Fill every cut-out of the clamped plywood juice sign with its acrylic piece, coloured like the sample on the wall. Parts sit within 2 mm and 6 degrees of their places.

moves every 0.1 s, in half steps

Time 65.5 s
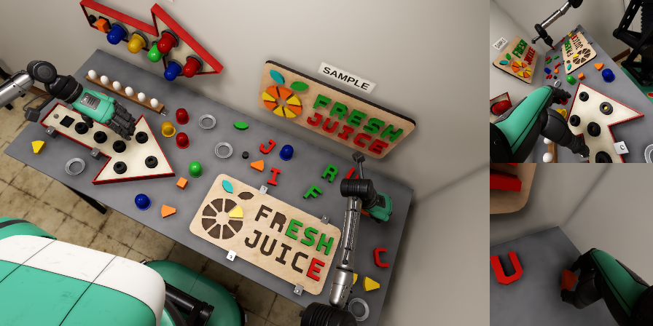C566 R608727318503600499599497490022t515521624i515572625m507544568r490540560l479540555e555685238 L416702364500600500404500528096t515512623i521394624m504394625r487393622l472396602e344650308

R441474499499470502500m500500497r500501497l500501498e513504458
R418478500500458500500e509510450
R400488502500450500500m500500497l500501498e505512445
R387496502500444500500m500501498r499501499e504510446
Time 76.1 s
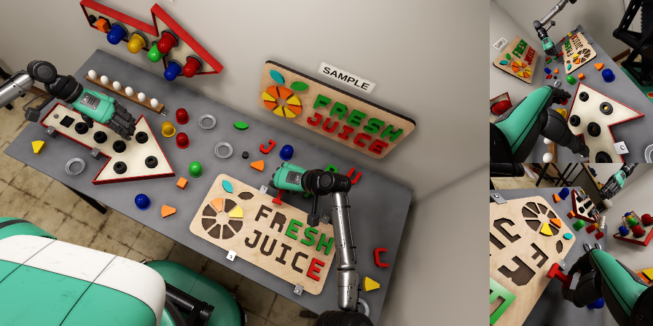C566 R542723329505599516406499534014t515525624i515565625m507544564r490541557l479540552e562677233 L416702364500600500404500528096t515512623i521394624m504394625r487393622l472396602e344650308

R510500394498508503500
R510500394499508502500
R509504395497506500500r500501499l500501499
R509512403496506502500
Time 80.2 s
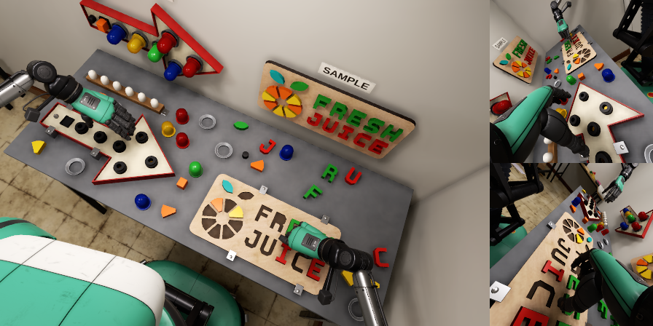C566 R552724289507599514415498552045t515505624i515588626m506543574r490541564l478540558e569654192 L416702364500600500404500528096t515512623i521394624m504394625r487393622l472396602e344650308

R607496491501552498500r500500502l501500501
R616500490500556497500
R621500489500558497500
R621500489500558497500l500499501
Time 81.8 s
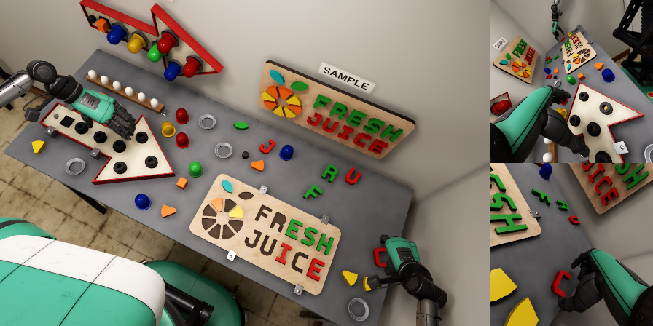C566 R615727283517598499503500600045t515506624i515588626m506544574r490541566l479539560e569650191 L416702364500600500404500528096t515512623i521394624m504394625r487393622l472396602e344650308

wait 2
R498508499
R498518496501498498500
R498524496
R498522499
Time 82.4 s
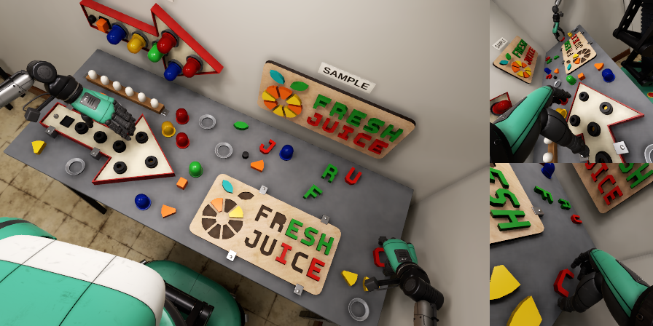C566 R615730282518598500503500600045t515506624i515588626m506544574r490541566l479539560e569651191 L416702364500600500404500528096t515512623i521394624m504394625r487393622l472396602e344650308

R499516502502500501500
R500510500
hold
R500502500
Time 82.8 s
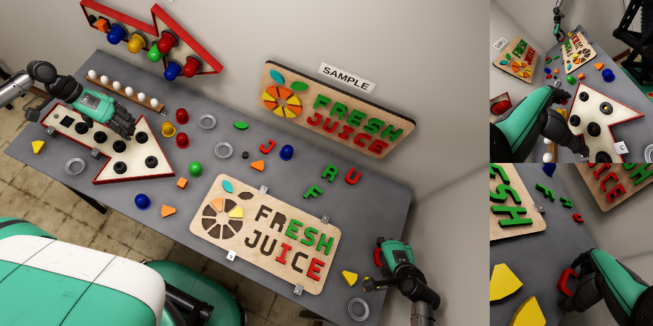C566 R615733282518598501502499600045t515506624i515588626m506544574r490541566l479539560e569653191 L416702364500600500404500528096t515512623i521394624m504394625r487393622l472396602e344650308

hold
hold
Rt500503500i500499500
Rt500509500i500493500
Rt500512500i500490500
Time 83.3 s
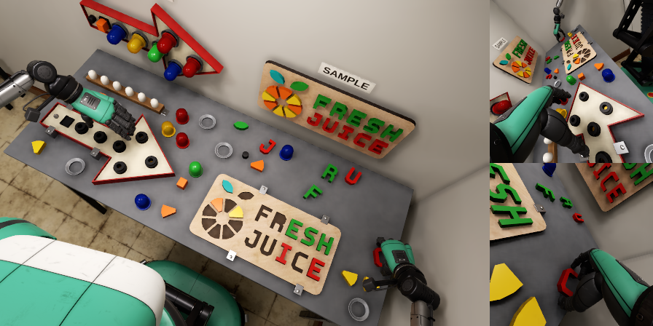C566 R615733282518598501503499600041t515509624i515586626m506544574r490541566l479539560e569653191 L416702364500600500404500528096t515512623i521394624m504394625r487393622l472396602e344650308

Rt500504500i500490500
Rt500505500i500496500r500500499l500501499
Rt501514498i501488498m500500497r500500497l501501498
Rt502525495i502480496l501500497
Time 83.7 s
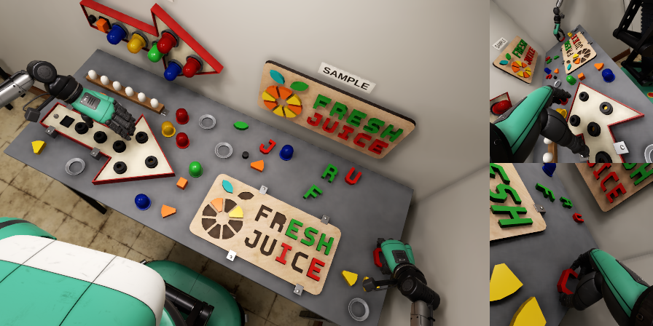C566 R615733282518598501503499600032t515515624i515579626m506544573r490541565l479539559e569653191 L416702364500600500404500528096t515512623i521394624m504394625r487393622l472396602e344650308

Rt502524495i502478495m500500497r500500497l501500497
R500496500t502526495i502475495m500500497r500500497
R500480500t502525495m500500497r500500497l500500498
R497466500i503475495m501500497r500500497l500500498
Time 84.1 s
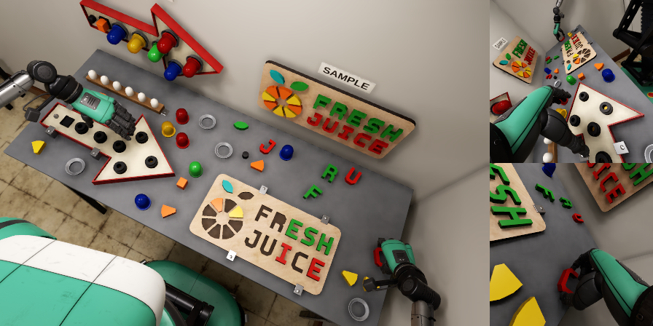C566 R615732282518598501503499600030t515516624i514579625m506544569r490540562l479539556e569652191 L416702364500600500404500528096t515512623i521394624m504394625r487393622l472396602e344650308

R487462498500504500500i503476495m501500497r500500497l500501498
R470470498500506500500t502524495i503477495m500500497l500501498
R446476496500510500500t502523496i503478496m500500497r500501497l500501498
R425480495500514500500m500500497l500501498
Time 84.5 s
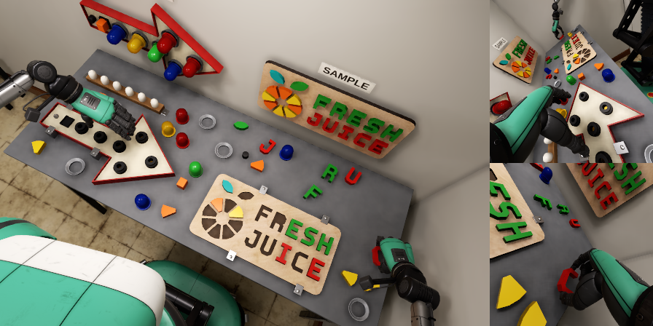C566 R609725282518598500507499600030t515516624i515579625m506544565r490541558l479540553e569642188 L416702364500600500404500528096t515512623i521394624m504394625r487393622l472396602e344650308

R405488495500518500500m500501498e492442484
R395496495499520502500r499501499l500501499e492466487
R392498496500522503500
R393500494502522501500
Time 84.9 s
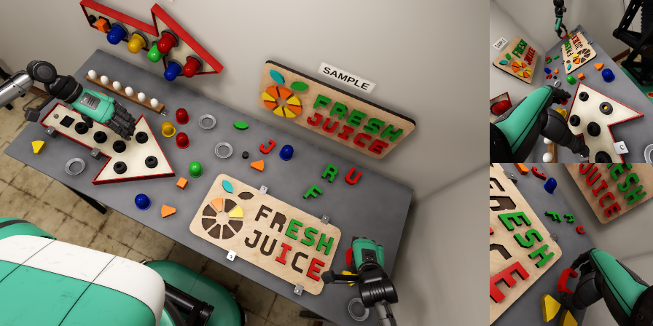C566 R588723281518598497521499598031t515516624i516579625m506545563r490542557l478542551e567633186 L416702364500600500404500528096t515512623i521394624m504394625r487393622l472396602e344650308

R395500495500522500500m500501499r500501499
R396502497500522500500
R402510496500520500500
R412518495502518501500
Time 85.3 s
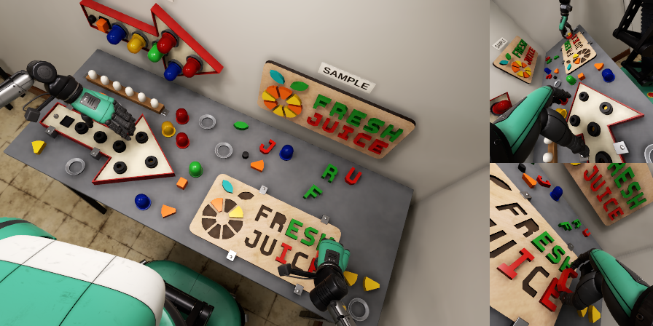C566 R566724281518598496536498593031t515516624i516579625m506546562r490543556l478542551e568637186 L416702364500600500404500528096t515512623i521394624m504394625r487393622l472396602e344650308

R431518497502514501500
R450512498500510500500
R471506499
R484504498499502502500
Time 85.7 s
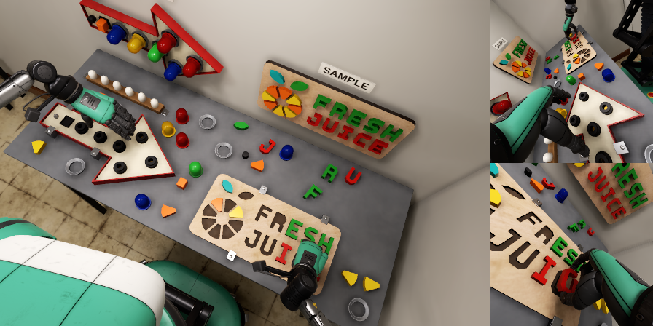C566 R555727280518598495543497590031t515516625i516579625m506546562r490543556l478542551e569646188 L416702364500600500404500528096t515512623i521394624m504394625r487393622l472396602e344650308

R493502500
hold
hold
hold
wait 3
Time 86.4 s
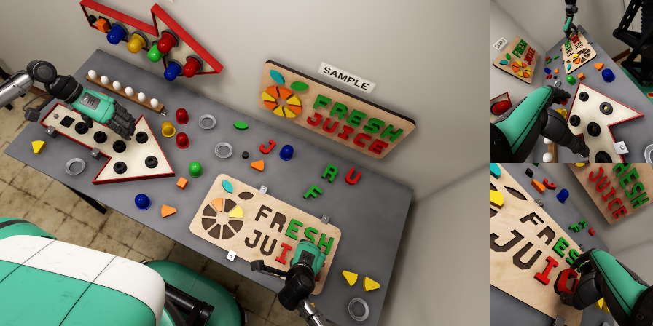C566 R554727280517598495543497590031t515516625i516579625m506546562r490543556l478542551e569646189 L416702364500600500404500528096t515512623i521394624m504394625r487393622l472396602e344650308

R501506498498502499500
R501514498
R501514498500502500500
R500510500
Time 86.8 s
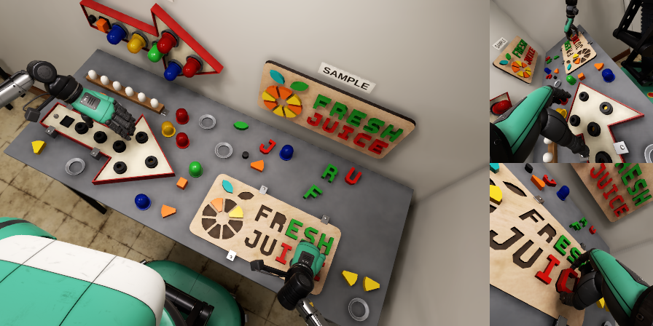C566 R554729280517598494544498590031t515516624i516579625m506546562r490543556l478542551e569648189 L416702364500600500404500528096t515512623i521394624m504394625r487393622l472396602e344650308

R500508500
R500508500
hold
hold
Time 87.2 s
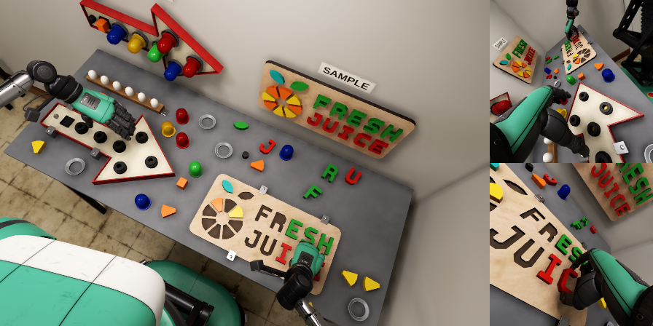C566 R554731280517598494544498590031t515516625i516579625m506546562r490543556l478542551e569649189 L416702364500600500404500528096t515512623i521394624m504394625r487393622l472396602e344650308

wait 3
Rt501512499i500489499
Rt499500500i500499500
Rt500499500i500501500
Rt500499500i500502500
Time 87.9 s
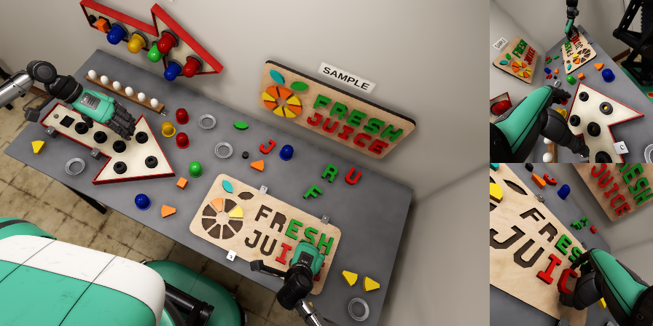C566 R554731280517598494544498590034t515514625i516581626m506546562r490543556l478542551e569649189 L416702364500600500404500528096t515512623i521394624m504394625r487393622l472396602e344650308

Rt500499500i500502500
Rt500498500i500502500
R500496500t500490500i500507500m500499504r500500503l501498502
R500490500t500492500m500499506r500499504l501497503
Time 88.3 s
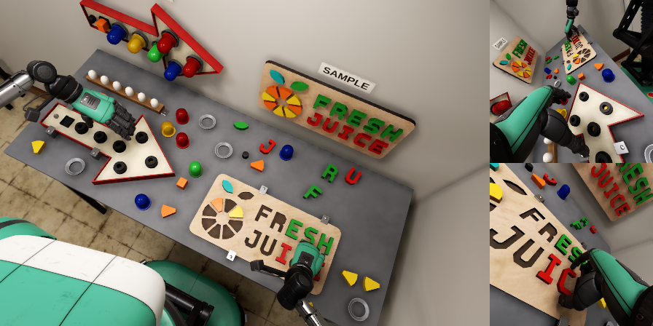C566 R554730280517598494544498590042t515508625i516586626m506545565r490542558l479541552e569649189 L416702364500600500404500528096t515512623i521394624m504394625r487393622l472396602e344650308

R500476500i499504500m500500506r500498507l500498505
R500464503502500501500m500500506l500499504
R503468512m500499505r500500503
R512478528502502504500m500499504r500500502l501500502
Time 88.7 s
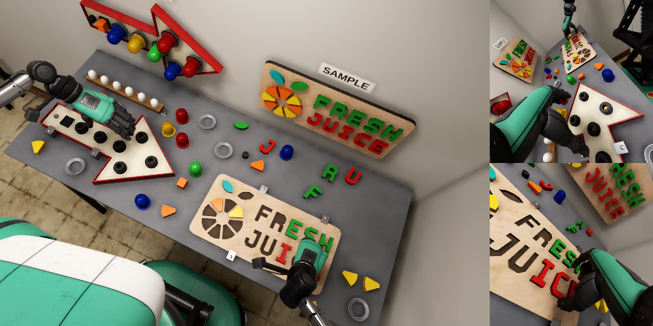C566 R555724282516599495544497590046t515505625i515588626m506544572r490541563l478539557e569646189 L416702364500600500404500528096t515512623i521394624m504394625r487393622l472396602e344650308

R521488552503504507500t500501500m500499503r500500502
R532492575505504511500l501500502
R536496593506504512500r500500502
R541498604506504512500
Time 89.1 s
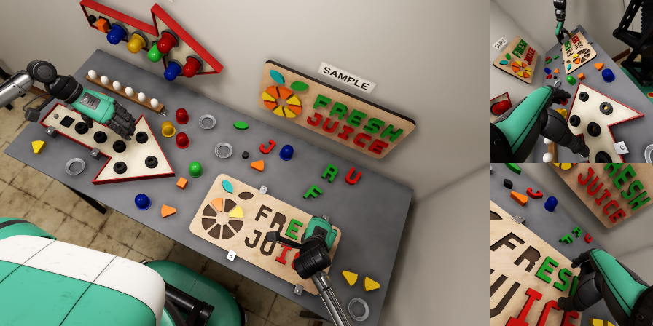C566 R561723298508600497547498588045t515506625i515588626m506543574r490541566l479539559e569657195 L416702364500600500404500528096t515512623i521394624m504394625r487393622l472396602e344650308

R541498607506504512500l500500501
R541498607508506513500
R544498606508506513500e489550581
R544500606509506511500e487540587
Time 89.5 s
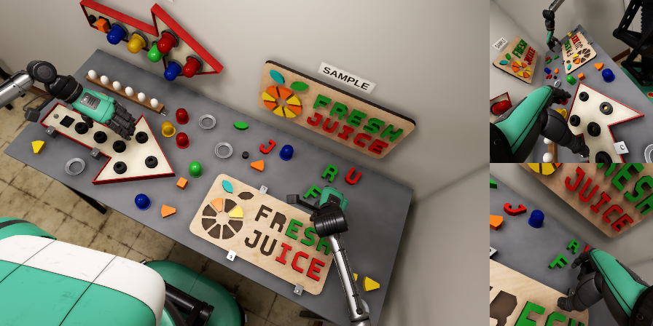C566 R570723321498600501551500586045t515506625i515588626m506543574r490541566l479539560e567671211 L416702364500600500404500528096t515512623i521394624m504394625r487393622l472396602e344650308

R544500606509506511500e481532590
R543502605507504510500
R540508598509504509500
R534520586509504509500
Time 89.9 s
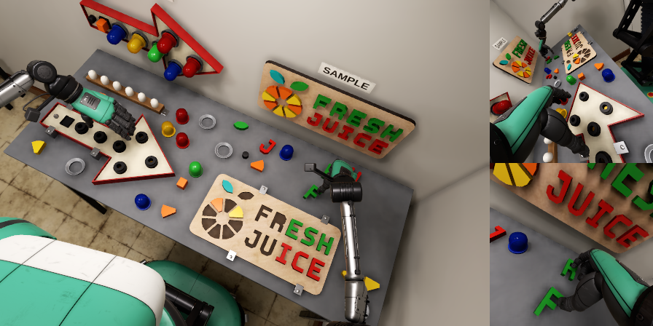C566 R578724342489599506553500585045t515506625i515588626m506543574r490541566l479539560e563676230 L416702364500600500404500528096t515512623i521394624m504394625r487393622l472396602e344650308

R528518567507504507500
R522512548505504504500
R513506529
R508504516503502500500
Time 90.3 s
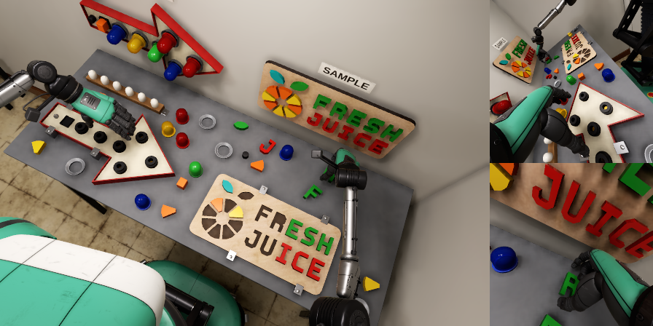C566 R582727351486599509554500584045t515506625i515588626m506543574r490541566l479539560e558677242 L416702364500600500404500528096t515512623i521394624m504394625r487393622l472396602e344650308

hold
hold
hold
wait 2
R501506498
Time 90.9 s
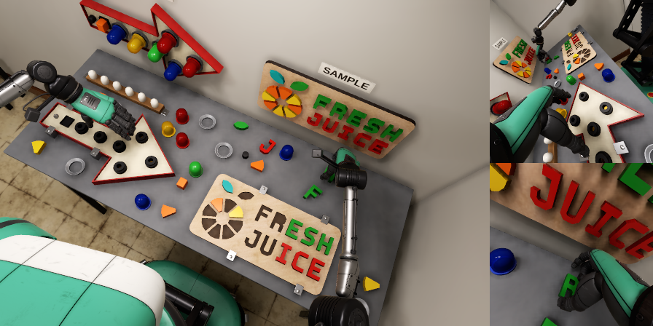C566 R582727352486599510555499584045t515506625i515588626m506543574r490541566l479539560e558677243 L416702364500600500404500528096t515512623i521394624m504394625r487393622l472396602e344650308

R501514496
R501522496503500500500
R501522498
R501516498
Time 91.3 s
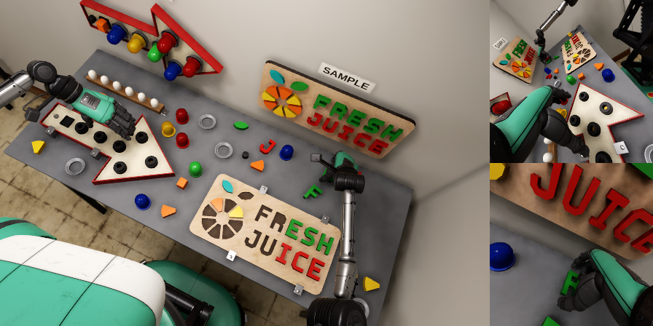C566 R582731351486598511555498584045t515506625i515588626m506543574r490541566l479539560e558679242 L416702364500600500404500528096t515512623i521394624m504394625r487393622l472396602e344650308

R500510500
R500506500
hold
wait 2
Rt500504500i500495500
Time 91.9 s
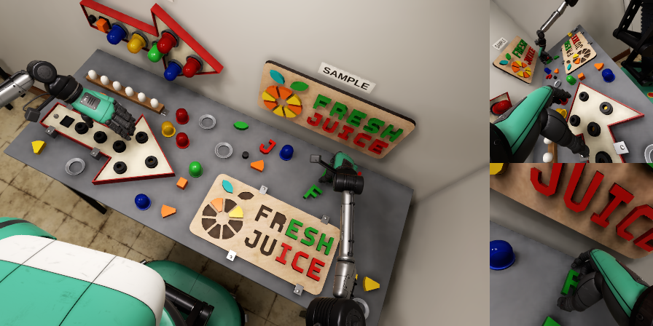C566 R582732351486598511555498584045t515506625i515588626m506543574r490541566l479539560e557679242 L416702364500600500404500528096t515512623i521394624m504394625r487393622l472396602e344650308

Rt500509500i500490500
Rt500510500i500489500
Rt500509500i500496500
Rt500498500
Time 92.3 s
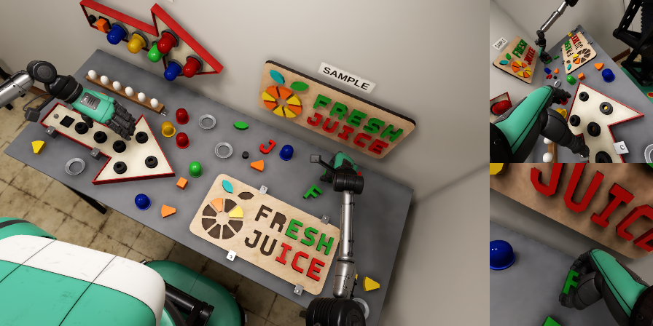C566 R582732351486598511555498584033t515514625i514580626m506543574r490541566l479539560e557679242 L416702364500600500404500528096t515512623i521394624m504394625r487393622l472396602e344650308

Rt500506499i501490499m500500499r500500498l500501499
Rt501515498i502479497m500500497r500500497l501500497
Rt502524496i503475495l501500497
R500490500i503477495m500500497r500500497l501500497
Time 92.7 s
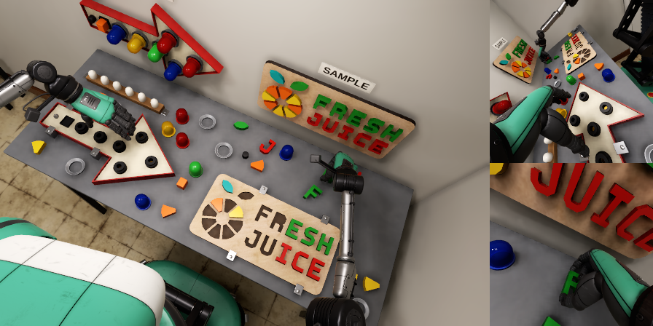C566 R582732351486598511555498584032t515513625i515576626m506543572r490541564l479539557e557679242 L416702364500600500404500528096t515512623i521394624m504394625r487393622l472396602e344650308

R500472500t502527494i503475494m500500497r500500497l501500497
R494460495t502526495i502476494m500500497r500500497
R485464487t502524495m500500497r500500497l500500498
R470474470498498499500t502523496i503478495m500500497l500500498
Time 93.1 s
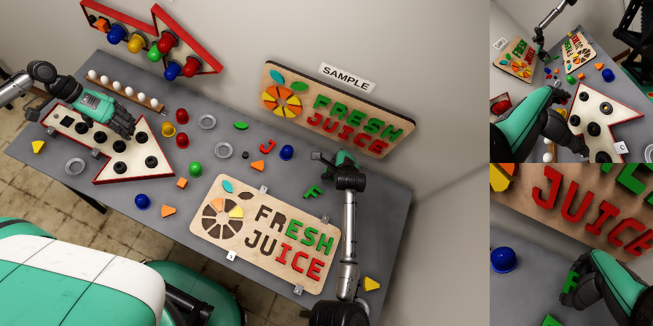C566 R581726350487598511555498584031t515514624i514577625m506543568r490540560l479539554e559678240 L416702365500600500404500528096t515512623i521394624m504394625r487393622l472396602e344650308

R452478453498496499500t501521497i503480496m500500497r500501497l500501498e523496448
R439484441500494500500t501519497i503482496m500500497
R428494433499494502500t501518498i502482497m500500497r500501498l500501499
R421498428499494502500t501517498i502483497m500501498l500501499
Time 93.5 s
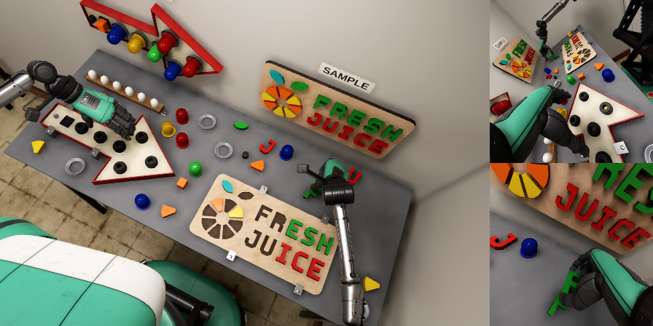C566 R569723339487599511552498585032t515513625i515577625m506543564r490541558l479540552e563678227 L416702364500600500404500528096t515512623i521394624m504394625r487393622l472396602e344650308

R421500425498492499500t501519497i501482496r499501499
R421500425498492499500t502521496i502481496m500501499r499501499l500501499
R420502427497492500500t501522496i502480496m500501499
R424508430499494502500r500501499
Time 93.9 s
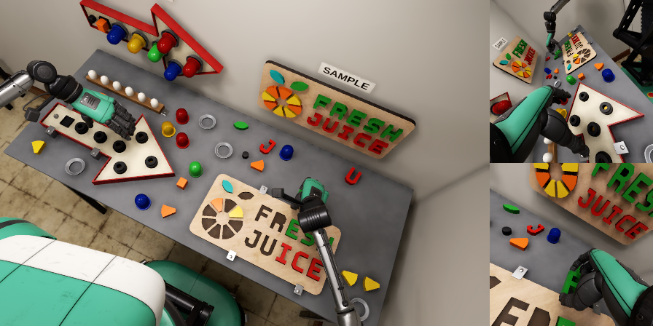C566 R552723324488599510548497588032t515514624i515577625m506545563r490542556l478541551e565676213 L416702364500600500404500528096t515512623i521394624m504394625r487393622l472396602e344650308

R431518435499494502500t501521497
R441520445499494502500e503488465
R456514458e504488478
R470508473498498499500
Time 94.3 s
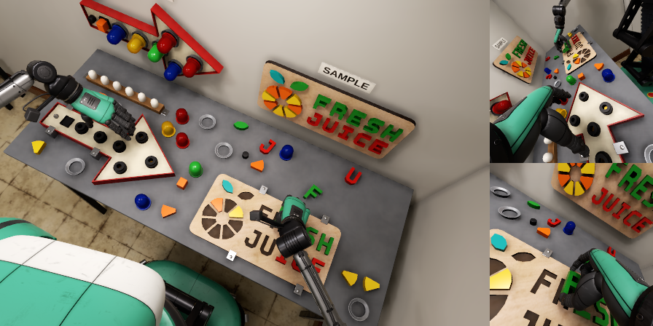C566 R540726312488599509545497589032t515514624i515577625m506545562r490543556l478541551e566674205 L416702364500600500404500528096t515512623i521394624m504394625r487393622l472396602e344650308

R483504485498498499500
R493500493
R498500496
hold
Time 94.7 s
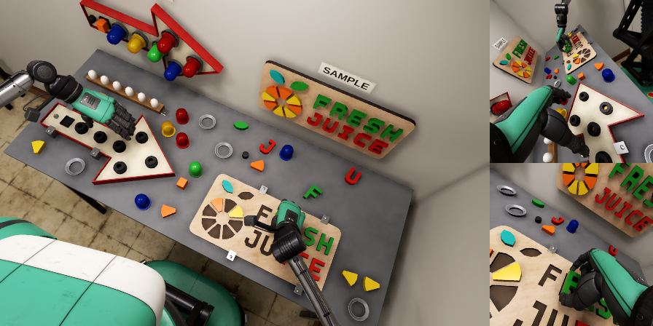C566 R538727310488599509544497590032t515513624i515577625m506545562r490543556l478541551e566674204 L416702364500600500404500528096t515512623i521394624m504394625r487393622l472396602e344650308

hold
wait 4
R502506501
R503514502502500501500
R502514501
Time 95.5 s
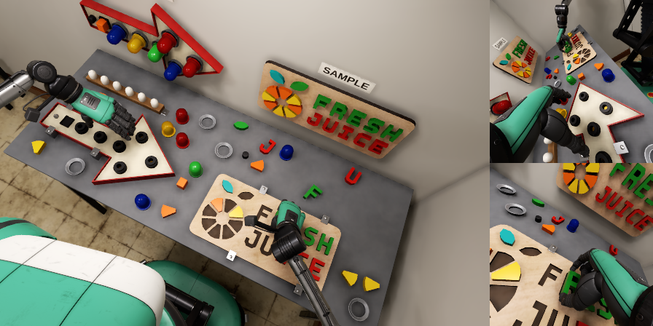C566 R538728311488599509544497590032t515513624i515577625m506545562r490543556l478541551e565674204 L416702364500600500404500528096t515512623i521394624m504394625r487393622l472396602e344650308

R500510500
R500508500
R500508500
hold
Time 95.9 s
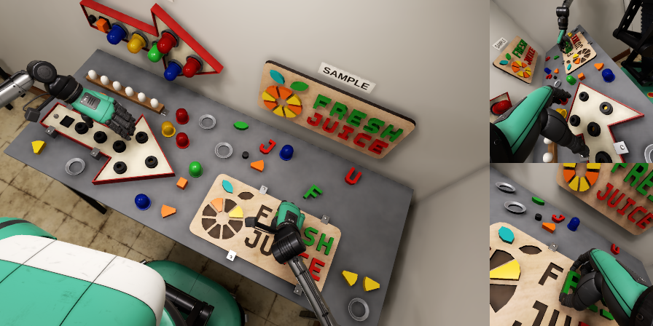C566 R538730311488599509544497590032t515513624i515577625m506545562r490543556l478541551e565675204 L416702364500600500404500528096t515512623i521394624m504394625r487393622l472396602e344650308

hold
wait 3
R500500500t501510499i501490499
Rt499500500i500499500
Rt500499500i500501500
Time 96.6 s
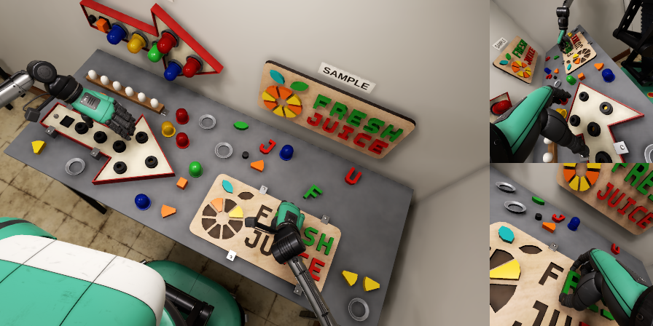C566 R538731311488599509544497590034t515513625i515577626m506545562r490543556l478541551e565675204 L416702364500600500404500528096t515512623i521394624m504394625r487393622l472396602e344650308

Rt500499500i500501500
Rt500499500i500502500
Rt500498500i500502500
R500496500t500492500i500509500m500499504r500499502l500500502
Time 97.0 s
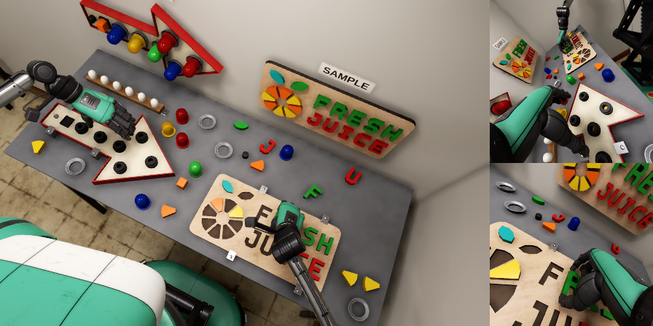C566 R538731311488599509544497590037t515511625i515580626m506545562r490543556l478541551e565675204 L416702364500600500404500528096t515512623i521394624m504394625r487393622l472396602e344650308

R500490500t500494500m500498507r500498506l500499503
R500476500t500497500m500499508r500499505l501498506
R502464501498500499500m500500506l500499504
R509466509500502497500m500500505r500500502
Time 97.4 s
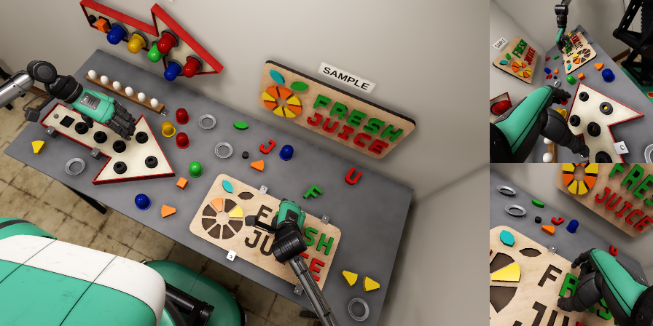C566 R538726311488599509544497590046t515505625i515588626m506544571r490541561l478540556e566674204 L416702364500600500404500528096t515512623i521394624m504394625r487393622l472396602e344650308

R522478518498506496500r500500502l500500502
R538488533496512495500r500500502
R555494547495516494500r500500502
R567498561493520493500r500500502l501500501
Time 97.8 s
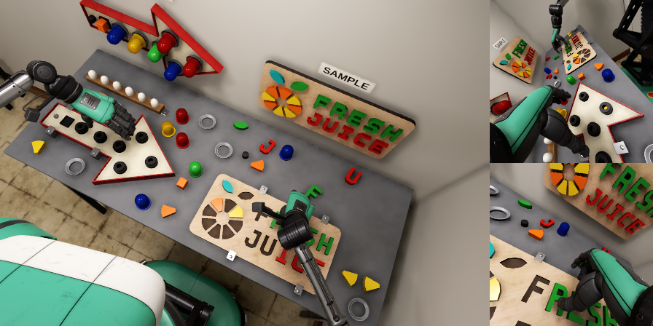C566 R546723317492599507551498586045t515505625i515588626m506543574r490541564l478540558e565676210 L416702364500600500404500528096t515512623i521394624m504394625r487393622l472396602e344650308

R573502566493522490500l501500501
R571510562493522490500r500499501
R563518556493520493500r500499501l500500501e485510561
R548516542495514494500
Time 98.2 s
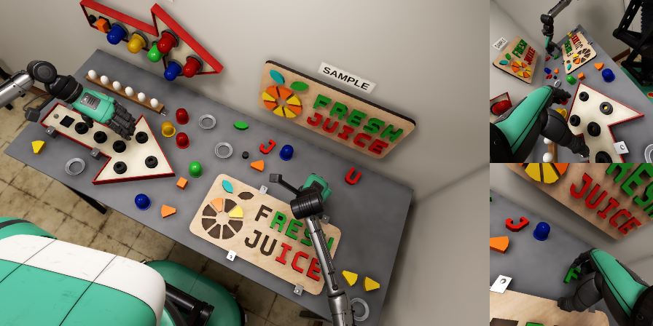C566 R561725330498600502563500577045t515505625i515588626m506543574r490541566l479540559e562680224 L416702365500600500404500528096t515512623i521394624m504394625r487393622l472396602e344650308

R537510531497510493500
R523506519498508496500
R513502509
R505500504
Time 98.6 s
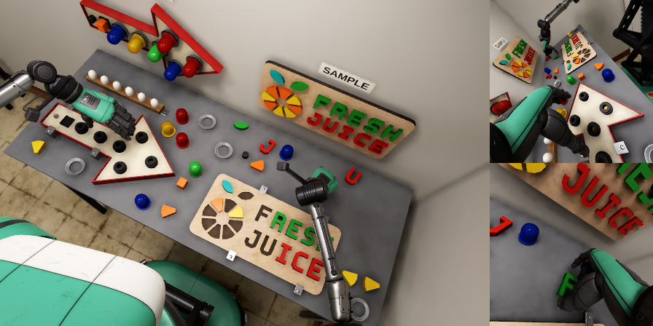C566 R566726334500600500568500574045t515505625i515588626m506543574r490540566l479540559e560681230 L416702364500600500404500528096t515512623i521394624m504394625r487393622l472396602e344650308

hold
hold
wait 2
R500510497502500497500
R498518496505498496500
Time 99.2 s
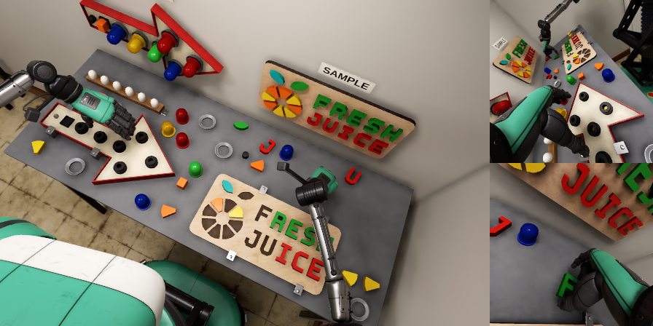C566 R566727334501600500567499574045t515506625i515588626m506543574r490540566l479540559e560681230 L416702364500600500404500528096t515512623i521394624m504394625r487393622l472396602e344650308

R498522496
R500522497
R500518500
R500512500
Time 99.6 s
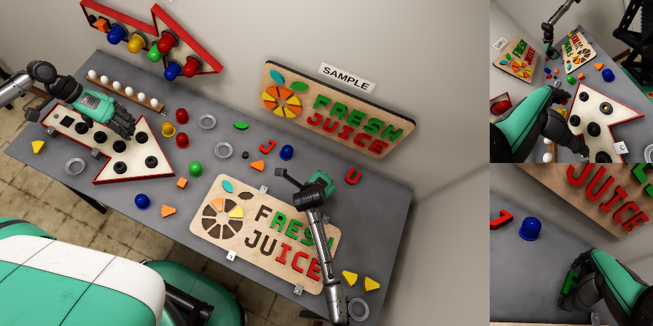C566 R566732334502600502567497574045t515505625i515588626m506543574r490540566l479540559e560682228 L416702364500600500404500528096t515512623i521394624m504394625r487393622l472396602e344650308

hold
hold
hold
Rt500504500i500496500
Rt500510500i500490500
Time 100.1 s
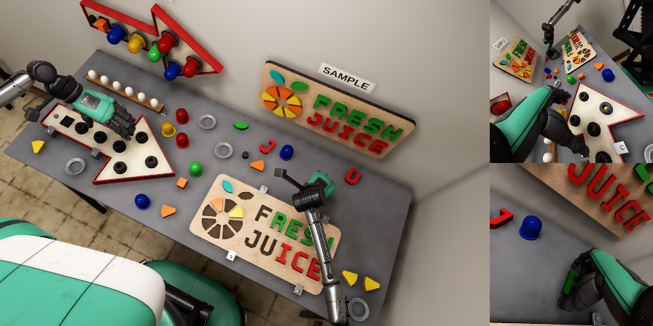C566 R566733334502600502567497574044t515506625i515587626m506543574r490540566l479540559e559683228 L416702364500600500404500528096t515512623i521394624m504394625r487393622l472396602e344650308

Rt500510500i500489500
Rt500499500i500499500
Rt500505499i501494499m500500499r500500499l500500499
Rt501516498i502485498m500500497r500500497l500500498
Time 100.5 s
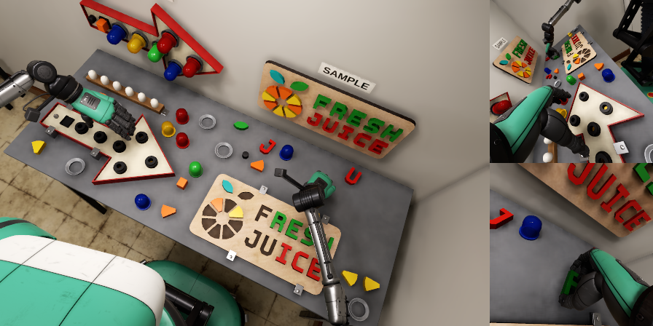C566 R566732334502600502567497574035t515512625i515580625m506543574r490540566l479540559e560683228 L416702364500600500404500528096t515512623i521394624m504394625r487393622l472396602e344650308

Rt502526495i503476495l501500497
Rt502523496m500500497r500500497
R500490500t502525495i502474494m500500497r500500497l501501498
R500472500m500500497l500500498
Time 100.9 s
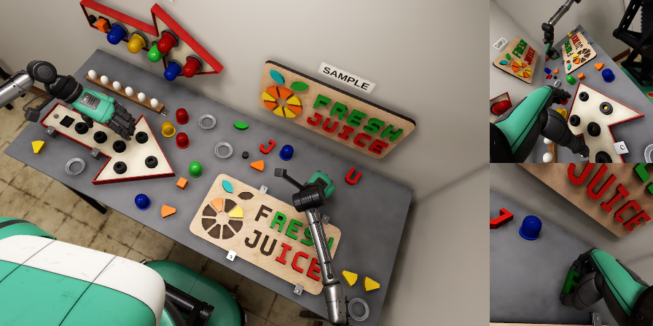C566 R566732334502600502567497574031t515515624i515578625m506543570r490540562l479540556e560683228 L416702364500600500404500528096t515512623i521394624m504394625r487393622l472396602e344650308

R492462497m500500497r500500497l500500498
R480466490500496500500m500500497l500500498
R457472481498492499500i504476495m500500497r500501497l500501498
R432476468498486499500t502523495i504477495m500500497l500501498
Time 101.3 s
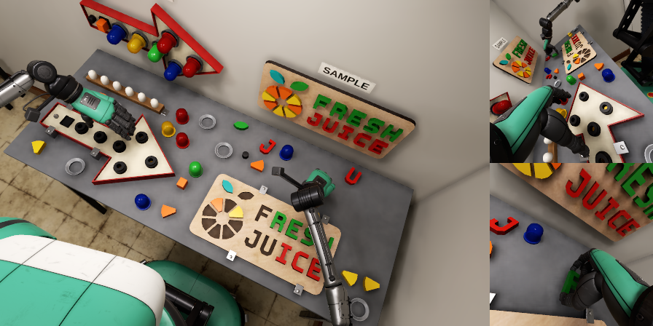C566 R562725332502600502565497576031t515515624i514578625m506543566r490540559l479540553e561681227 L416702364500600500404500528096t515512623i521394624m504394625r487393622l472396602e344650308

R409484459498482499500t501522496i503478496r500501498l500501498
R396494452497480500500m500501498r500501498e503500475
R395504451497478500500i502477495l500501499e500504480
R401516456498480499500m500501499r499501499e495512484
